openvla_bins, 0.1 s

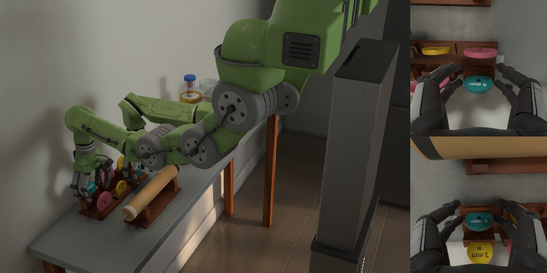R -220 125 1630, 2 87 50, -45 45 -77, 64, tips 18 -41 147, 18 40 146, -18 40 146, -18 -40 146. L -351 169 1500, 2 87 50, -45 46 -77, 65, tips 18 40 147, 18 -40 146, -18 -40 146, -18 40 146. Base. Camera 955, -2 -87 -50

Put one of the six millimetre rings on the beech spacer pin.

128 128 128 128 128 128 131 128 128 128 128 128 128 128 128 128 128 128 128 129 128 128 128 128 128 132 128 128 128 128 128 128 128 127 128 128 128 128 128 128 128
